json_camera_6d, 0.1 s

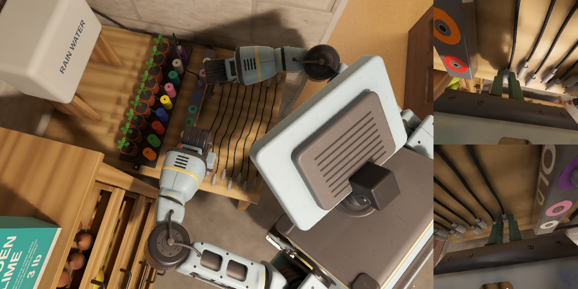R 37 -273 1120, 19 -22 96, -96 -26 13, 12. L -64 101 1024, -3 56 83, 97 22 -11, 12. Base. Camera 1030, -5 -26 -96
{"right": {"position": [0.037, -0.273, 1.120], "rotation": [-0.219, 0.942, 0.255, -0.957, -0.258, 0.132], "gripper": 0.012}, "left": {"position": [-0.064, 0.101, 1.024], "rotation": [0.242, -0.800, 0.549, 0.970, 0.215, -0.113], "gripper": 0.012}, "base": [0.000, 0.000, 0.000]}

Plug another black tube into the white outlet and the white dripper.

{"right": {"position": [0.044, -0.278, 1.083], "rotation": [-0.384, 0.904, 0.190, -0.894, -0.416, 0.170], "gripper": 0.000}, "left": {"position": [-0.067, 0.081, 0.995], "rotation": [0.185, -0.886, 0.426, 0.982, 0.157, -0.100], "gripper": 0.000}, "base": [0.000, 0.000, 0.000]}
